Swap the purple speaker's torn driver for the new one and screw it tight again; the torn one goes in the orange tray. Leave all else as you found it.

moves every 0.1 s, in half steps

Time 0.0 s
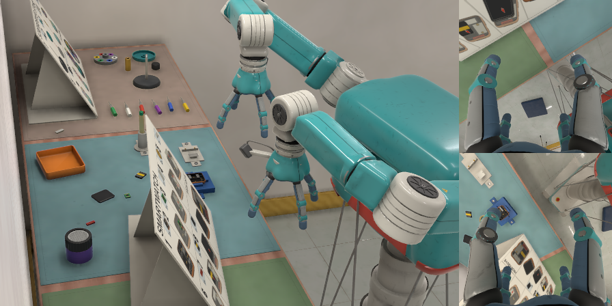C529 R523685626500600501546501411126t500427623i572500623m500572623r428500623e519646696 L539700562500600499455500589126t500573623i573500623m500427623r427500623e585662507

R502498500 L502498500
E490502
E464508
E432516
E408522
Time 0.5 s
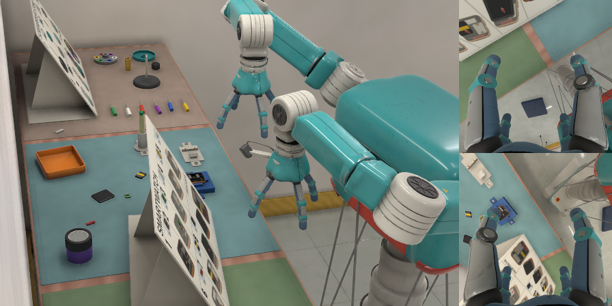C529 R523685626500600501546501411126t500427623i572500623m500572623r428500623e519646696 L540700562500600500455500589126t500573623i573500623m500427623r427500623e585662507

E401524
E416520
E447512
hold
hold
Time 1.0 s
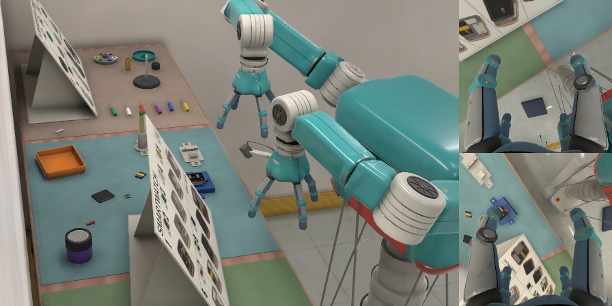C529 R523685626500600501546501411126t500427623i572500623m500572623r428500623e519646696 L540700562500600500455500589126t500573623i573500623m500427623r427500623e585662507

hold
hold
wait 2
R476496515
R447496530
R424498543
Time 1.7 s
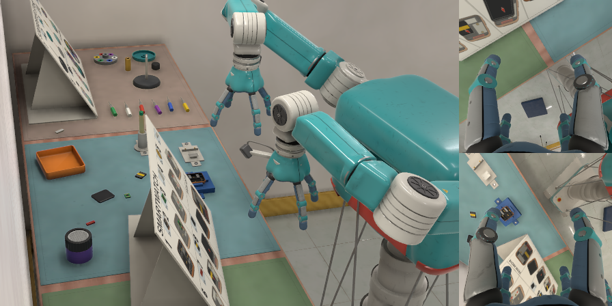C529 R517685629500600501546500411126t500427623i572500623m500572623r428500623e519647699 L540700562500600500455500589126t500573623i573500623m500427623r427500623e585662507

R410500551
R405500555
R405498555e505514524
R406498552
R408498551
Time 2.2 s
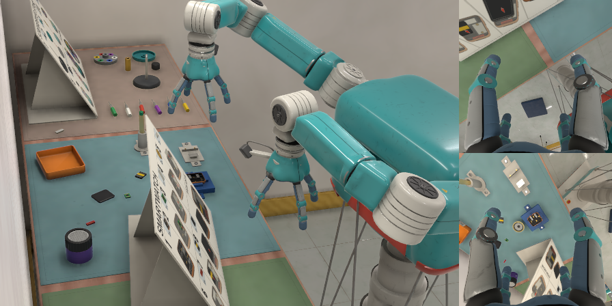C529 R492685643501600500546500411126t500427623i572500623m500572623r428500623e519652706 L540700562500600500455500589126t500573623i573500623m500427623r427500623e585662507

R422498544501500502500
R444498532
R474498516
R494496507
hold
